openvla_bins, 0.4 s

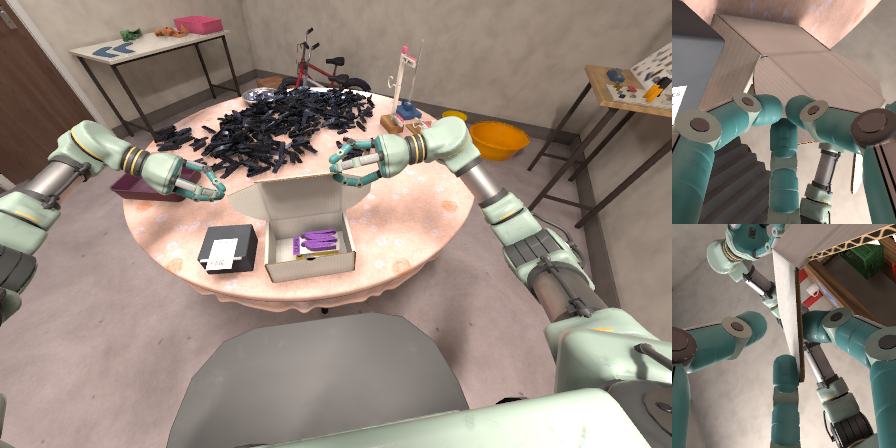R 3 -121 523, -97 21 9, 17 92 -35, 25, tips 0 -21 147, 17 9 146, -17 12 147. L -290 -78 596, 81 32 48, 20 -94 29, 4, tips 0 10 146, 9 -5 147, -9 -5 147. Base. Head -8 48. Camera 578, 0 -66 -75

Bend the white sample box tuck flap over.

137 130 129 45 146 136 42 128 128 128 130 130 129 128 126 128 128 128 128 128 128 128 7 128 128 128 128 128 128 128 128 128 128 128 128 128 128
